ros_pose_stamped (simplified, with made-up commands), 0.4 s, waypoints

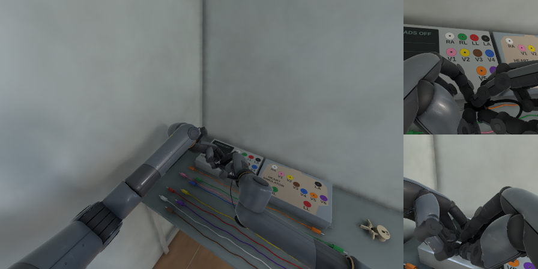R 590 -68 175, 48 49 -72, 86 -40 30, 3, tips 16 38 123, 24 57 125, 6 58 124, -13 40 61. L 601 -59 152, -54 -52 -66, -84 41 36, 0, tips 17 -34 107, 25 -57 109, 6 -45 63, -13 -42 57. Base. Camera 137 2 668, 80 2 -61, 3 -100 0
right_pose: {position: {x: 0.5896, y: -0.0684, z: 0.1755}, orientation: {x: -0.753, y: -0.543, z: -0.366, w: 0.062}}
right_gripper: {position: 0.0025}
right_thumb: {thumb_x: 0.0164, thumb_y: 0.0382, thumb_z: 0.1231}
right_index: {index_x: 0.0244, index_y: 0.0569, index_z: 0.1248}
right_middle: {middle_x: 0.0056, middle_y: 0.0576, middle_z: 0.1244}
right_ring: {ring_x: -0.0132, ring_y: 0.0404, ring_z: 0.0608}
left_pose: {position: {x: 0.6005, y: -0.0595, z: 0.1519}, orientation: {x: 0.538, y: -0.735, z: 0.054, w: 0.408}}
left_gripper: {position: 0.0004}
left_thumb: {thumb_x: 0.0166, thumb_y: -0.0342, thumb_z: 0.1068}
left_index: {index_x: 0.0249, index_y: -0.0573, index_z: 0.1090}
left_middle: {middle_x: 0.0056, middle_y: -0.0451, middle_z: 0.0632}
left_ring: {ring_x: -0.0135, ring_y: -0.0421, ring_z: 0.0570}
base: {forward: 0.0000, left: 0.0000, turn_left: 0.000}

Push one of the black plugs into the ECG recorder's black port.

right_pose: {position: {x: 0.5886, y: -0.0699, z: 0.1770}, orientation: {x: -0.753, y: -0.543, z: -0.366, w: 0.062}}
right_gripper: {position: 0.0000}
right_thumb: {thumb_x: 0.0214, thumb_y: 0.0697, thumb_z: 0.1076}
right_index: {index_x: 0.0234, index_y: 0.0393, index_z: 0.1176}
right_middle: {middle_x: 0.0056, middle_y: 0.0421, middle_z: 0.1163}
right_ring: {ring_x: -0.0132, ring_y: 0.0409, ring_z: 0.0578}
left_pose: {position: {x: 0.5998, y: -0.0601, z: 0.1536}, orientation: {x: 0.538, y: -0.735, z: 0.054, w: 0.408}}
left_gripper: {position: 0.0045}
left_thumb: {thumb_x: 0.0165, thumb_y: -0.0311, thumb_z: 0.1069}
left_index: {index_x: 0.0249, index_y: -0.0605, index_z: 0.1092}
left_middle: {middle_x: 0.0056, middle_y: -0.0451, middle_z: 0.0631}
left_ring: {ring_x: -0.0133, ring_y: -0.0414, ring_z: 0.0577}
base: {forward: -0.0001, left: 0.0000, turn_left: 0.000}
